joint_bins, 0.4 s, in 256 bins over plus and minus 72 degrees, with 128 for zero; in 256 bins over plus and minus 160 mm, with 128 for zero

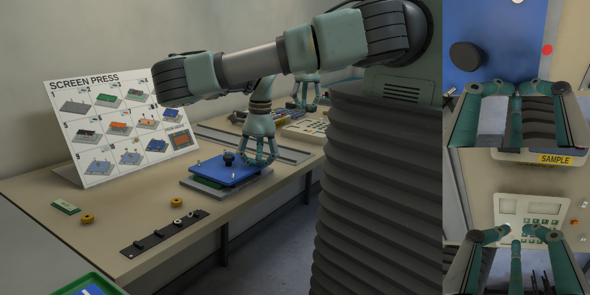R joints 93 37 -102 91 -116 95 -52, 542 -212 920, 0 0 -100, -24 -97 0, 25, tips 0 -20 147, 18 10 147, -18 10 146. L joints 70 45 -91 130 -144 105 4, 359 182 843, 0 0 -100, 67 -74 0, 8, tips 0 14 133, 10 -6 133, -10 -5 131. Torso joints 376. Base. Camera -328 826 1229, 75 -57 -34, -60 -80 0

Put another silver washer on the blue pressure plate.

128 128 128 128 128 128 128 45 128 128 128 128 128 128 128 128 128 128 128 128 128 128 128 128 14 128 130 129 130 126 129 128 128 128 128 128 128 128
